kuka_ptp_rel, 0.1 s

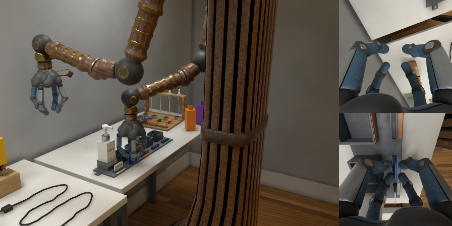R joints -36 4 -25 73 2 -76 -75, 327 154 43, 0 0 -100, -70 71 0, 27, tips 0 -23 179, 23 0 179, 0 23 179, -18 2 176. L joints 30 13 -20 95 5 -107 17, 614 364 281, 0 -1 -100, -91 -43 0, 50, tips 0 35 178, 34 0 179, 0 -35 179, -35 0 179. Torso joints 688. Base. Camera -548 1271 698, 49 -82 -30, -86 -52 0

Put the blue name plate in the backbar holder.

R: PTP_REL {A1 0.07, A2 -0.07, A3 0.03, A4 0.29, A5 -0.03, A6 -0.23, A7 -0.08}
R: GRIP(26.1)
R: SET_index({index_x -1.1, index_y 0.4, index_z 0.7})
R: SET_ring({ring_x -1.3, ring_y 0.1, ring_z 0.4})
L: GRIP(50.7)
